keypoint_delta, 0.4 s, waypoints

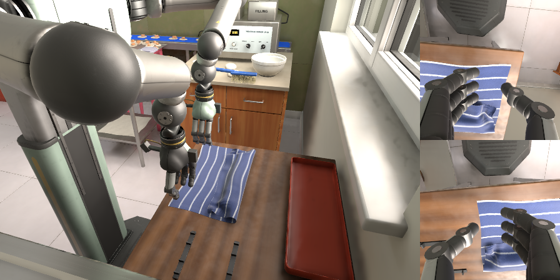R -93 497 520, 1 100 1, 29 -1 96, 34, tips 0 -27 145, 23 25 147, 0 25 147, -23 25 147. L -24 497 768, 0 100 0, 28 0 96, 34, tips 0 27 145, 23 -25 147, 0 -25 146, -23 -25 147. Base. Camera 557, -1 55 83, 100 2 0

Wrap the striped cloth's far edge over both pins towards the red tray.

R489539516491500494503501500t500500500i500500500m500501500r500500500 L493539509495500506507500494t500500500i500501501m500499499r500500500 B500500500
